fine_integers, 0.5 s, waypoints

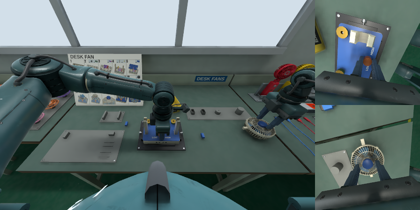R 411 -479 82, -2 0 -100, -100 0 2, 46. L 366 -18 55, 0 0 -100, -100 0 0, 24. Base. Head 0 42. Camera 113 0 447, 74 0 -67, 0 -100 0
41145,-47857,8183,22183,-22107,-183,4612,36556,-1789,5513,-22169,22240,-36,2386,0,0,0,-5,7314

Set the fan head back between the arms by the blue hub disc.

41166,-47892,7314,22327,-22061,-88,4612,36558,-1786,5607,-22072,22302,-22,1221,-48,36,2,-9,7298
